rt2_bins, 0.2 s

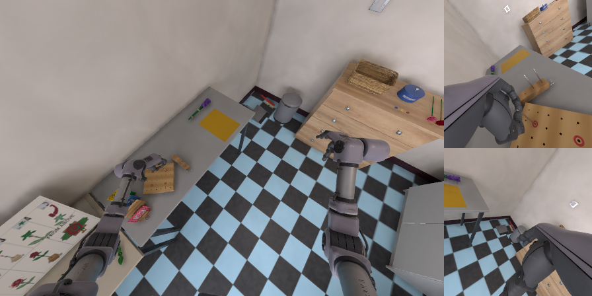R 592 -425 1120, 0 0 -100, 100 0 0, 96, tips 15 -12 123, 26 105 124, 5 106 125, -16 106 122, -40 102 103. L 470 407 893, 4 -7 -100, -87 50 -6, 0, tips 15 -38 108, 21 -51 110, 5 -44 67, -12 -41 60, -27 -39 54. Base. Camera 222 8 1748, 44 6 -90, 13 -99 0

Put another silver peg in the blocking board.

0 128 128 128 128 128 128 0 128 128 128 128 128 128 128 128 128 128 128 128 128 128 128 128 128 127 128 128 128 255 128 128 128 128 128 128 128 128 128 128 128 128 128 128 128 128 128 128
